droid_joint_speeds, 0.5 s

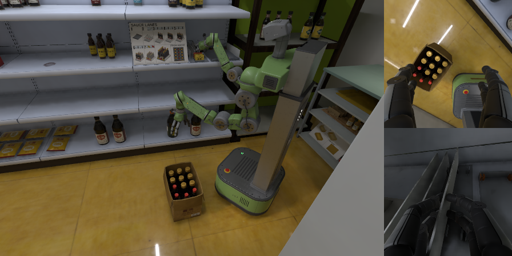R joints 2 46 45 49 133 103 -100, 789 -291 955, 79 -29 -55, -44 -89 -15, 0, tips 18 -11 147, 18 4 143, -18 2 143, -18 -11 148. L joints 13 -17 81 49 59 -147 136, 485 288 587, 0 0 -100, -1 -100 0, 126, tips 19 74 147, 18 -74 147, -18 -74 147, -18 74 147. Torso joints 373. Base. Camera -294 1176 1489, 48 -63 -60, -78 -62 3

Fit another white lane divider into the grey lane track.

[-0.01, 0.03, 0.01, 0.01, -0.03, -0.02, -0.01, 1.00, 0.000, -0.005, 0.002, 0.000, 0.018, 0.011, 0.000, 0.020, 0.009, 0.000, -0.025, 0.008, 0.00, 0.00, 0.00, 0.00, 0.00, 0.00, 0.00, 0.00, 0.000, 0.000, 0.000, 0.000, 0.000, 0.000, 0.000, 0.000, 0.000, 0.000, 0.000, 0.000, 0.000, 0.000, 0.000, 0.002]
